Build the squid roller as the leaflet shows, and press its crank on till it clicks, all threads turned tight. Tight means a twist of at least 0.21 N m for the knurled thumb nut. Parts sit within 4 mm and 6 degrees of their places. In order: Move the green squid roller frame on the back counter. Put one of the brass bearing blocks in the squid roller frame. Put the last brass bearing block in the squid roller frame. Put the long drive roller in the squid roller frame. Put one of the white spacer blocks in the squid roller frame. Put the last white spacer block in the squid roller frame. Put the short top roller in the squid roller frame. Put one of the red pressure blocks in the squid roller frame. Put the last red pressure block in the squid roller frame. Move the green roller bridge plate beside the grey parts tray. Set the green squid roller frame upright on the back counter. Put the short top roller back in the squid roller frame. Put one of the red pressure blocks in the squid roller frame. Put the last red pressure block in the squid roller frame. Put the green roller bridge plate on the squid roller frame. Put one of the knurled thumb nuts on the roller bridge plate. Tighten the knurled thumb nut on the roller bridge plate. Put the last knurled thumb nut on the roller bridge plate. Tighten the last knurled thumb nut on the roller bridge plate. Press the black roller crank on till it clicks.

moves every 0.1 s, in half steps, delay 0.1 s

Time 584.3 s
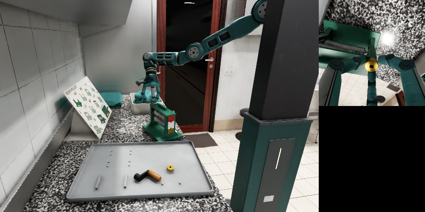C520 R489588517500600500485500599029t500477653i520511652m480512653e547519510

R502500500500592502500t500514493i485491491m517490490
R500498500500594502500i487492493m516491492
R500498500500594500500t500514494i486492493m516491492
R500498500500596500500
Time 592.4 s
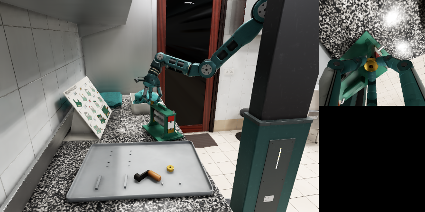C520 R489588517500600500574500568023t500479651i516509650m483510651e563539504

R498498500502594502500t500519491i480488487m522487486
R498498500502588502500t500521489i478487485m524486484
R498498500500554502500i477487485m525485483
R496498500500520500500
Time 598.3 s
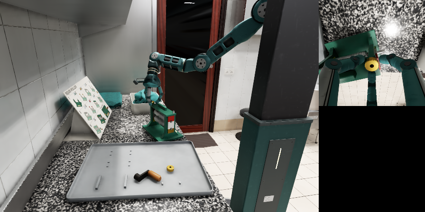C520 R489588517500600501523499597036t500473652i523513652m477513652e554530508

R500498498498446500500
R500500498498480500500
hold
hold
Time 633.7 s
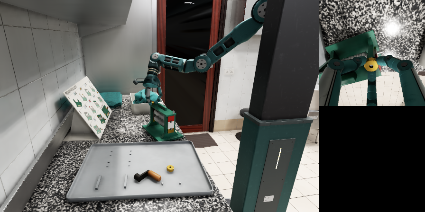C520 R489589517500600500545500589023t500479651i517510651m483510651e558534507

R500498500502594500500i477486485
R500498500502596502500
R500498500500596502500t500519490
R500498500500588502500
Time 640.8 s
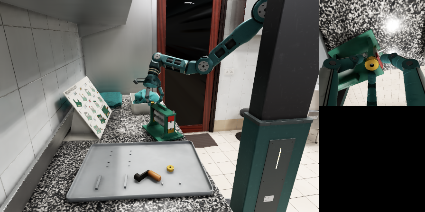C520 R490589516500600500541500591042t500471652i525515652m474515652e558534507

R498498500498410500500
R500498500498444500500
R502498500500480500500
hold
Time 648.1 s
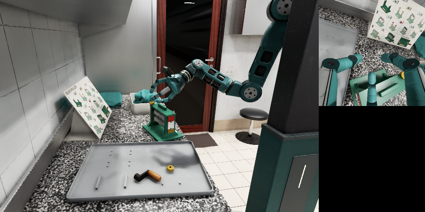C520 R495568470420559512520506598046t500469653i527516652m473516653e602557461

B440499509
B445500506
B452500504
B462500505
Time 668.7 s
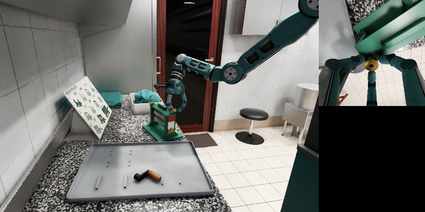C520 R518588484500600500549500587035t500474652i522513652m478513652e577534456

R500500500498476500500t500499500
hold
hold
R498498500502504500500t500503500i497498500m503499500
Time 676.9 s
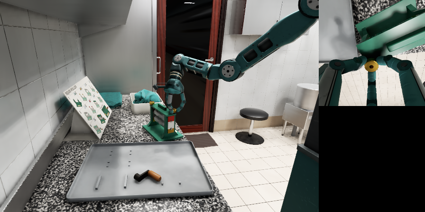C520 R517588484500600500547499588025t500479652i517510652m481511652e577535456

R500498500500608502500t500511495i487493493m513492493
R500498498500608500500t500512494i485492492m515491492
R500498498500608500500t500513494i484491491m516490491
R500498498500600500500m517490491
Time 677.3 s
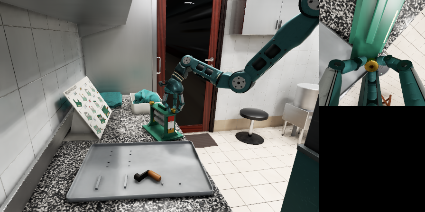C520 R518588484500600500598500518024t500479652i517510652m482510652e585544447

R498498498502562502500t500514494i483490491
R498498498502522502500
R498498500500504500500
R498498500
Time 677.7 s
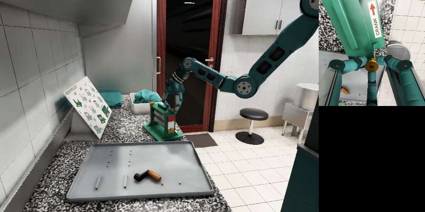C520 R518588484500600501595501470024t500480652i517510652m482510651e587547442

Rt500511495i486492493m514491493
Rt500509496i489494494m511493494
R498498500500498500500t500503499i496498498m504498498
R500498500500496500500t500499500i501500500m499500500
Rt500499500
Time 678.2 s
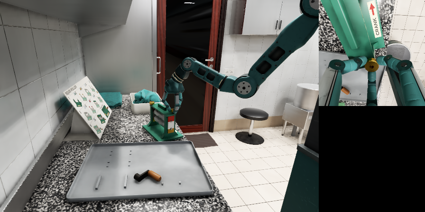C520 R518588484500600500595500470024t500480652i517510652m481511652e587547442

R500500498500488500500t500498500i501501500m499501500
R500500498498452500500t500498500i502501500m498501500
R500500500498414498500t500496500i503502500m497502500
R500500502500396500500i502501499m498501500
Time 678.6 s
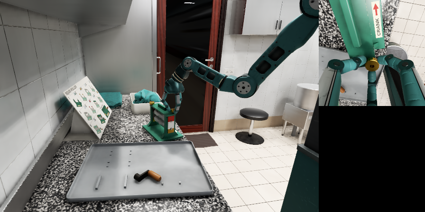C520 R518588483500600500599500486029t500477652i520511652m480512652e587546443

R500500502500392500500
R500500500500392500500t500499500i502501500
R500500500498392500500t500499500m499501500
R500500500498392500500t500499500i502501501
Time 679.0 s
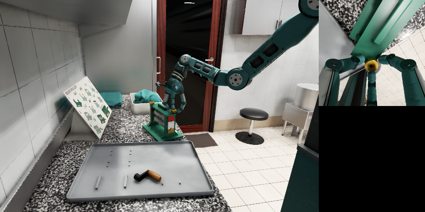C520 R518588483500600501585499552034t500474652i521512651m478513652e582540452

R498498502500400500500
R498498500500438500500
R500500498498478500500
hold
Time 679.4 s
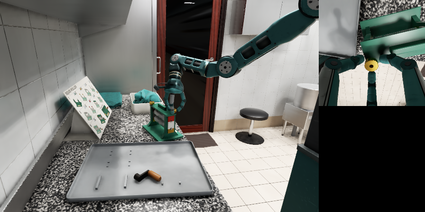C520 R517588483500600500525500597037t500473652i523513652m477513652e573529458

hold
Rt500502500i498499500m502499500
R502500502502502500500t500504500i496498500m503498500
R500500502502504500500t500504500
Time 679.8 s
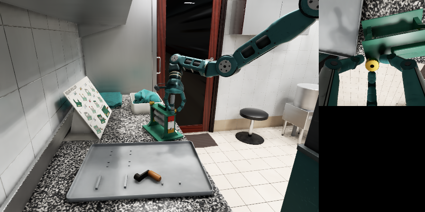C520 R518588483500600500523500597037t500474652i523513652m477513652e573529459

R500500500500512500500t500504500i496498500m504498500
R500500500500548500500t500501500i499500500m501499500
R502500500500586500500t500507498i491495496m508495497
R502500500500604500500t500515493i481489489m518490490
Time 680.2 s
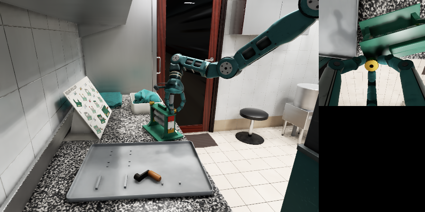C520 R518588484500600500539500592028t500477652i519511652m480511652e575532457

R502500500500606500500t500521489i474485483m525485484
R502500500500608500500t500519490i477487486m522487486
R502498500502608502500t500518491i479488487m520488488
R502498500502608502500
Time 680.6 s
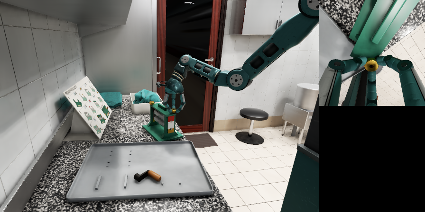C520 R518588483501600500593499538023t500480651i517510651m483510651e584542449

R500498500500600500500
R500498500500564500500
hold
hold
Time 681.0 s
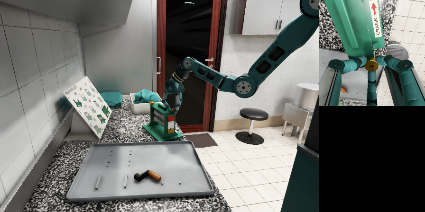C520 R518588483500600500596500472023t500480651i517510651m483510651e587547442

R500498500500500500500
hold
Rt500513494i484491492m515491492
Rt500504499i494497498m505497498
R500498500500498500500t500499500i501500500m499500500
R500498500500496500500t500499500
R500500500500490500500t500498499i501501499m499501499
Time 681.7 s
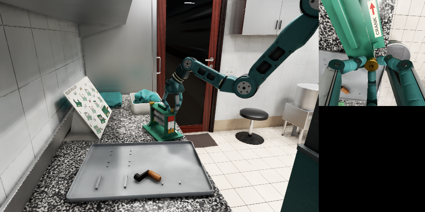C520 R518588483500600500596500471025t500478652i518510652m482511651e587547442

R500500500500454500500t500498499i501501499m499501499
R502500500500414500500t500498500i502501500m498501500
R502500502500394500500
R500500502500392500500i502501500
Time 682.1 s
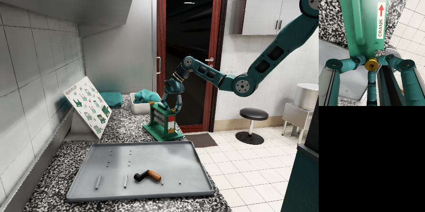C520 R518588483500600500600500504030t500476651i520511651m480512651e587546445

R498500502500392500500t500499500i502501500
R498500500498392500500m499501500
R498500500498392500500t500498501i502501501m498501501
R500498500500400500500
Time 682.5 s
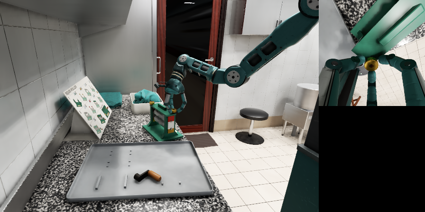C520 R518588483500600500566500575033t500475652i522512651m479512651e580537454

R500498500500438500500m498501501
R500498498498478500500
hold
Ri501501500
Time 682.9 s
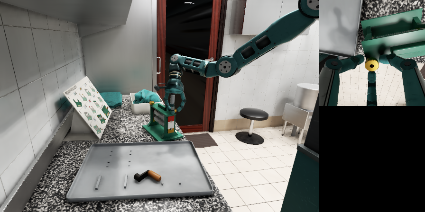C520 R518588483500600500523500597037t500473653i523513652m477513652e573529459

R500500502t500504500i498499500m502499500
R500502502502502500500t500506500i496498500m504498500
Rt500506500
R500502500500504500500i496498500m504498500
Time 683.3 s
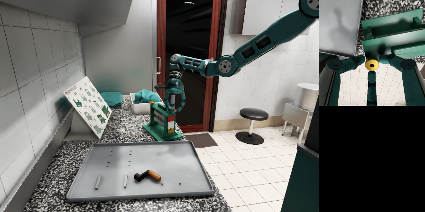C520 R518588483500600500524500597033t500476653i522513652m478513652e573529459

R500500500500512500500t500503499i497498499m503498499
R502500502500548500500t500508496i492495496m508495496
R502500502500586500500t500506497i494497497m506497497
R502500500500604500500t500506497i494497497
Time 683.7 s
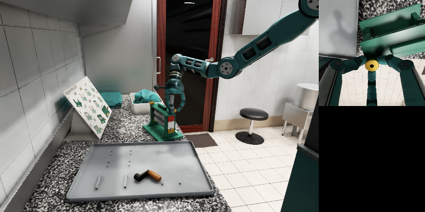C520 R518588483500600500539500592026t500479653i519511652m482510652e575532457

R502500500500608500500t500508496i492496496m507496496
R502500500500608500500t500511495i489494494m510494495
R502500500502608500500t500513494i486492493m513492493
R502498500502608500500t500517492i482489490m517490490
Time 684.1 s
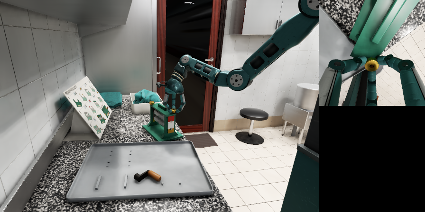C520 R518588483501600499593500537024t500479652i518510651m483510651e584543449

R502498502502602502500t500518491i480488488m519489489
R500498502502564502500
Ri481488489
Rt500515493i484490491m515490491
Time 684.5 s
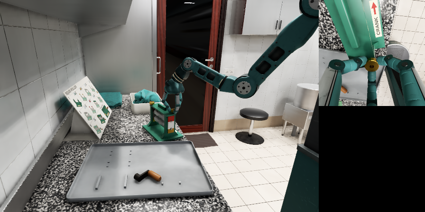C520 R518588483500600499596500471023t500480652i517510651m483510651e587547442

Rt500512495i488492494m512493494
Rt500509496i491494495m509494495
Rt500503499i497498499m503498499
R502498502500498500500t500499500i500500499m500500499
R502498502500496500500t500499500i501500500m499500500
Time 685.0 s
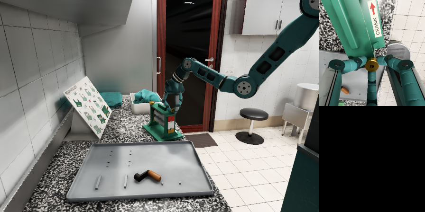C520 R518588483500600500595500470024t500479652i518510651m482510651e587547442

R502500502500490500500t500499500i501501500m499501500
R502500500500454500500t500498500i502501500m499501500
R502500500500414498500t500497500i502501500m498501500
R500500500500396500500t500498499
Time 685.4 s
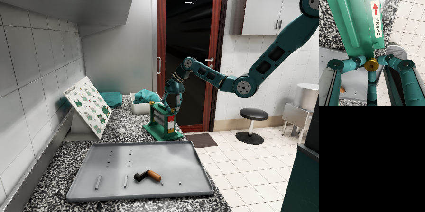C520 R518588483500600500599500486029t500477652i519511651m480511651e587547443

R498500500498392500500m499500500
R498500500498392500500t500499499i502501500m499501500
R500500502500392500500t500499501i502501501m498501501
R500500502500392500500t500498501i502501501
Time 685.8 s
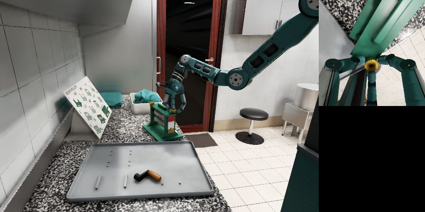C520 R518588483501600500580500560032t500475651i521512651m479512651e582540452

R498498500498400500500i502501501m498501501
R498498498498438500500
R500498498500478500500
R502500500500496500500
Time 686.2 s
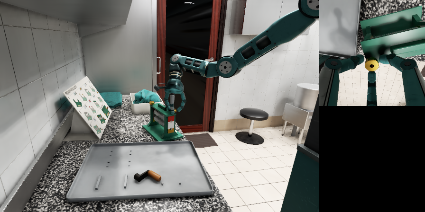C520 R518588483500600500525500597037t500473652i523513652m477513652e573529459

hold
hold
R500500502500502500500t500503500i498499500m502499500
R498500502500504500500t500505500i496498500m504498500
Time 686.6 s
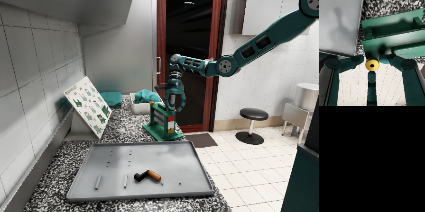C520 R518588483500600500523500597037t500473652i523513652m477513652e573529459

Rt500505500
R500500500502510500500t500504500i496498500m504498500
R502500500502548500500t500504498i496498498m505497498
R502500500500586500500t500511495i488493493m513493493
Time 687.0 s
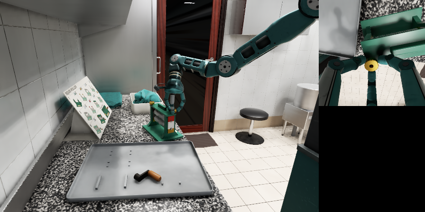C520 R518588484500600500525500597029t500477653i520512652m480512652e573529458

R502500500500604502500t500516492i482489489m519489489
R500500502500608500500t500517492i480489489m519489489
R500498500500608500500t500520490i477487486m523487486
R500498500500608500500t500521489i476486485m524486484
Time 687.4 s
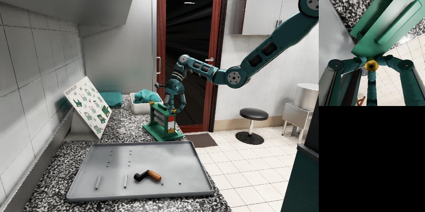C520 R518588483501600500584500555023t500479651i517510651m483510651e582540451

R500498500502608502500i477486485
R500498502502600502500t500520490m523487485
R500498502500562502500
R500498502500524500500
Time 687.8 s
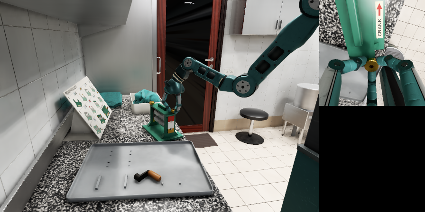C520 R518588483500600500598500480023t500480651i517510651m483510651e587547443

Rt500517492i480488489m520488488
Rt500518491i479488487m522487487
Rt500515493i483490490m518490490
R500498502500496500500t500505498i494496497m506496497
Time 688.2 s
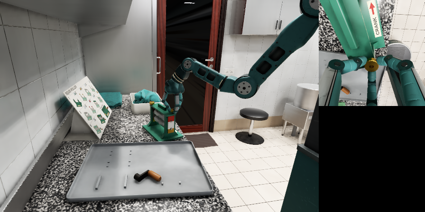C520 R518588483500600500595500469023t500480651i517510651m483510651e588547442

Rt500499500i501500500m499500500
R500498502500496500500t500499500
R500498502500488500500t500498500i501501500m499501500
R502500500500452498500t500498500i502501500m499500500
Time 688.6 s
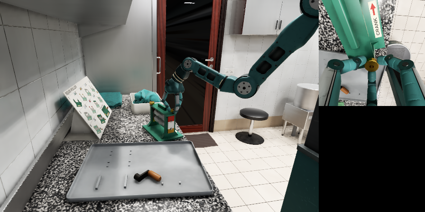C520 R518588484499600500596501471027t500478652i518511651m481511652e588547442

R502502500500414498500t500498500m499500499
R500502500500396500500
R500500500498392500500
R500500500498392500500
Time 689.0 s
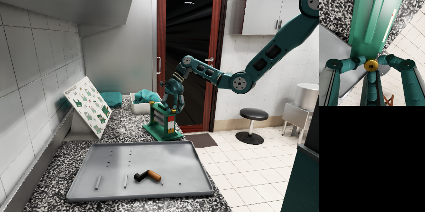C520 R518588483500600501594500534031t500476652i520512651m480512651e585544447

R500500502500392500500t500499500i502501500m498501501
R500500500500392500500t500499500
R498498500498400500500
R498498500498436500500t500499500
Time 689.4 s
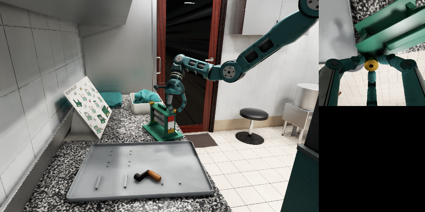C520 R518588484500600500541500591033t500475652i521512651m478513652e577534456

Ri501501501
Rt500499501m499501501
R502498500
Rt500499500
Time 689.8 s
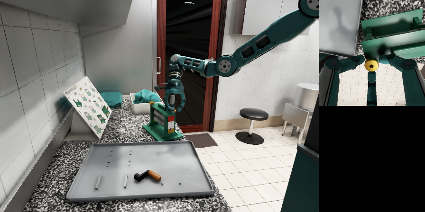C520 R518588484500600500523500597036t500474652i523513652m477513652e573529459

Ri501500500
Rt500503500i498499500m503498500
Rt500504500i496498500m505497500
R500500500500502500500t500504500
R500500498500504500500t500504500i496498500
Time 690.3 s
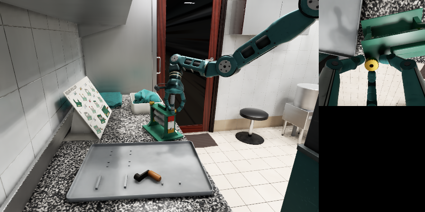C520 R518588484500600500523500597032t500475652i522512652m479512653e573529459

R500500500500510500500t500504499i496498499m505497498
R500500500502546500500t500510496i488493494m513492493
R500502500502586500500t500516492i480489488m521488487
R500500500500606502500t500515493i482490490m519489489
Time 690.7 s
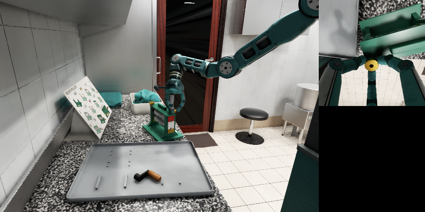C520 R518588483500600500538500592025t500478652i518510652m483510652e575532457

R500500500500608502500i484491491m518490490
R500500500500608500500t500515493i483490490m519489489
R500500500500608500500
R500500500500608500500
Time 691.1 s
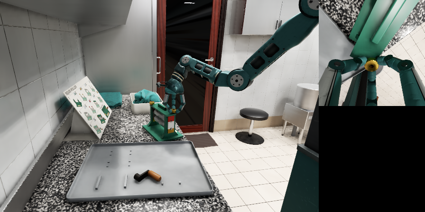C520 R518588483500600500593500537023t500479652i517510651m483510652e584543449

R500498500500600500500
R500498502502564502500
hold
hold
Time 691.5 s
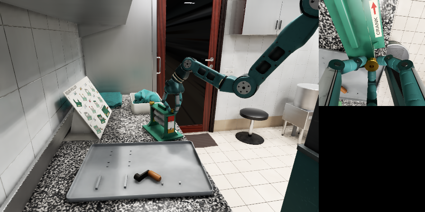C520 R518588483500600500596500471023t500479652i517510651m483510652e588547442

hold
Rt500508497i491495496m510494495
R500498502500496498500t500499500i499500500m501500500
Ri501500500m499500500
R500500502498488500500t500498500i501501500m499501500
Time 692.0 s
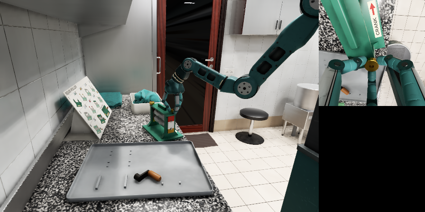C520 R518588483500600501596500471025t500479652i518510651m482510652e588547442

R500500500498452500500i502501499m499501499
R502500500500414498500t500497500i502501500m499501500
R502500500500396500500i502501500m498501500
R500500500498392500500
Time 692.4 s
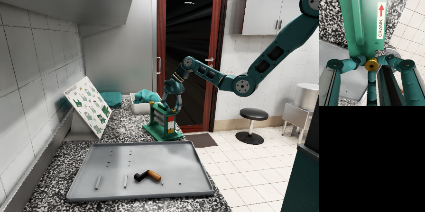C520 R518588483501600501600499504030t500476652i520511651m480511652e587546445

R498500502498390500500t500499500i502501500m497501500
R498500502500392500500t500499500i502501501
R500500500500392500500t500498500i502501501m498501500
R500500500498400500500i502501501
